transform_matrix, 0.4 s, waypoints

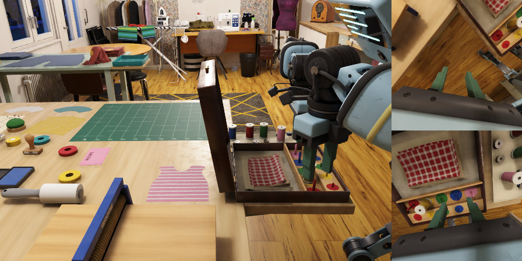R 412 -46 103, 1 -1 -100, 1 -100 1, 46. L 455 300 182, 0 -1 -100, -84 -54 0, 42. Base. Camera 652 885 523, 7 -91 -40, -100 -6 -3
right matrix: 1.000 0.007 0.014 0.412 0.007 -1.000 -0.005 -0.046 0.014 0.006 -1.000 0.103; gripper: 0.046
left matrix: 0.537 -0.844 0.001 0.455 -0.844 -0.537 -0.007 0.300 0.007 0.003 -1.000 0.182; gripper: 0.042
base: 0.000 0.000 0.000

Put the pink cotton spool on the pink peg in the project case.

right matrix: 1.000 0.008 0.002 0.430 0.008 -1.000 -0.010 -0.201 0.002 0.010 -1.000 0.092
left matrix: 0.537 -0.844 0.001 0.455 -0.844 -0.537 -0.007 0.300 0.006 0.003 -1.000 0.182
